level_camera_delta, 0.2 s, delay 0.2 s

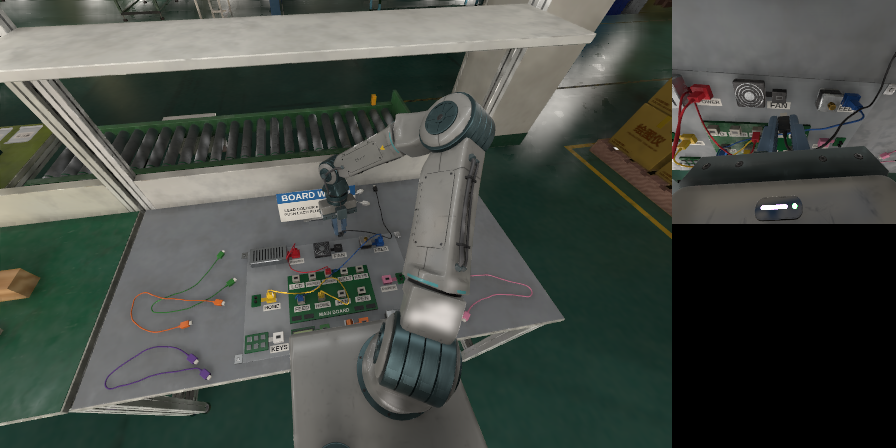R 13 697 511, 8 97 -24, 95 0 32, 16. Base. Camera 802, 0 79 61, 100 0 0

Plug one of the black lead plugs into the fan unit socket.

R493540496474513493484 B500500500
